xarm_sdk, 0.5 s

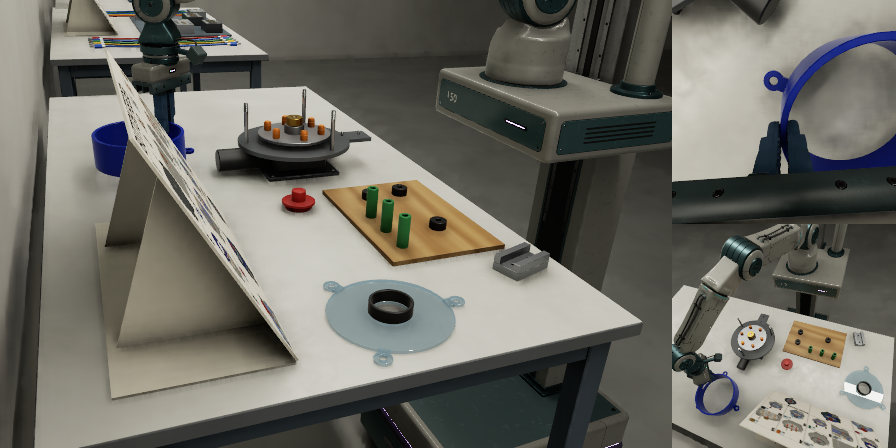R 707 -219 76, -1 -1 -100, 75 66 -2, 6. Base. Camera 897 981 431, -38 -82 -42, -92 40 4
arm.set_servo_cartesian([706.6, -218.8, 75.9, -179.1, 0.3, 131.6])
arm.set_gripper_position(47)
base.move(0.0, 0.0, 0.0)

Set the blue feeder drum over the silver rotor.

arm.set_servo_cartesian([622.7, -176.6, 185.8, -179.8, 0.6, 101.1])
arm.set_gripper_position(3)
